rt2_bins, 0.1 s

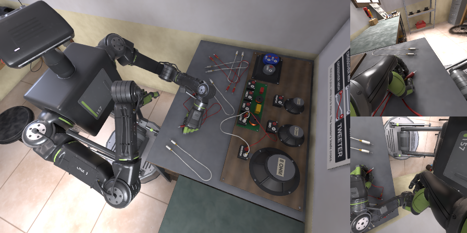R 291 85 218, 32 76 -57, -68 -23 -70, 10, tips 17 29 106, 18 65 107, 6 44 74, -10 40 66, -21 39 60. L 408 85 -3, -38 -17 -91, -19 98 -10, 9, tips 19 -30 106, 18 -64 108, 6 -44 74, -10 -41 66, -21 -40 59. Base. Camera 567 -240 807, -24 40 -88, 93 36 -9

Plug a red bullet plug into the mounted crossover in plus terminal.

0 128 128 128 128 128 128 227 128 128 128 128 128 128 128 128 128 128 128 128 128 128 128 128 128 127 128 128 128 247 128 128 128 129 129 128 128 128 128 128 128 128 128 128 128 128 128 128
